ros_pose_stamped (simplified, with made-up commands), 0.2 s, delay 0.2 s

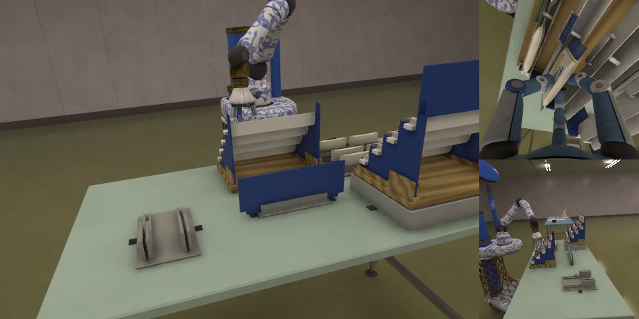R 462 -191 168, 11 -3 -99, 99 -2 11, 25, tips 0 -19 146, 17 11 147, -18 11 148. Base. Camera 1552 -500 492, -90 24 -36, 28 96 -7
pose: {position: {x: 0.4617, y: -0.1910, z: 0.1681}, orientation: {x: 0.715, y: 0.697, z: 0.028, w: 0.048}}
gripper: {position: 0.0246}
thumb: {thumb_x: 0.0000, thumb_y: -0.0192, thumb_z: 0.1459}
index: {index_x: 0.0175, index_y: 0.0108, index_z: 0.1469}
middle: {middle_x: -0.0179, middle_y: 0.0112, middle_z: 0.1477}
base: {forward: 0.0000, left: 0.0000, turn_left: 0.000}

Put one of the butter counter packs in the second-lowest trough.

pose: {position: {x: 0.4618, y: -0.1911, z: 0.1474}, orientation: {x: 0.715, y: 0.697, z: 0.028, w: 0.048}}
gripper: {position: 0.0097}
thumb: {thumb_x: 0.0000, thumb_y: -0.0117, thumb_z: 0.1425}
index: {index_x: 0.0133, index_y: 0.0060, index_z: 0.1447}
middle: {middle_x: -0.0144, middle_y: 0.0071, middle_z: 0.1466}
